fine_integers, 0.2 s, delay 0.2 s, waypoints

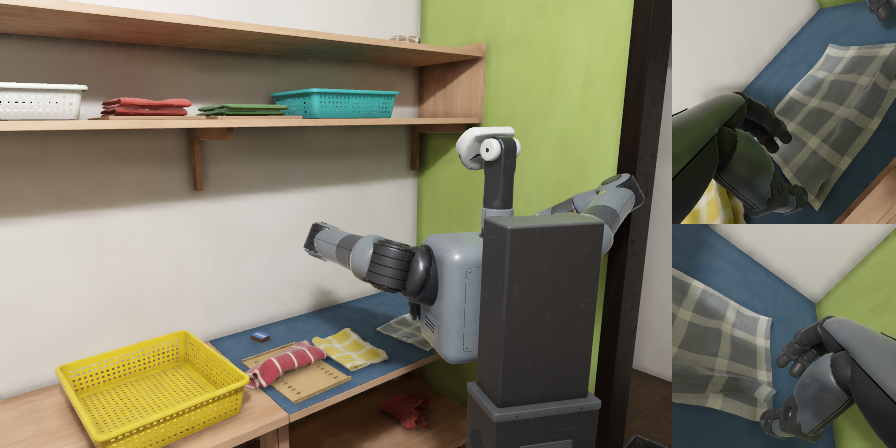R 536 -197 88, 9 1 -100, 97 22 9, 50, tips 17 14 123, 27 80 125, 6 80 125, -16 80 121. L 418 -2 88, 8 3 -100, -98 -20 -9, 49, tips 17 -14 124, 27 -80 124, 6 -80 125, -16 -80 121. Base. Camera -868 504 663, 96 -17 -20, -18 -98 -2
53564,-19748,8842,19213,24041,1041,4984,1671,1366,12337,2656,8001,12486,560,8001,12468,-1554,7983,12075,41753,-162,8787,-23757,19401,-715,4947,1673,-1373,12358,2655,-7971,12424,560,-7969,12456,-1554,-7995,12101,0,0,0

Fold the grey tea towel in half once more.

51037,-17459,8920,20955,22618,805,5012,1679,1325,12337,2612,8036,12486,560,8016,12464,-1511,8015,12077,45880,3223,8764,-20801,22932,-716,4978,1681,-1332,12357,2611,-8005,12424,560,-7986,12451,-1512,-8028,12102,7,0,-2
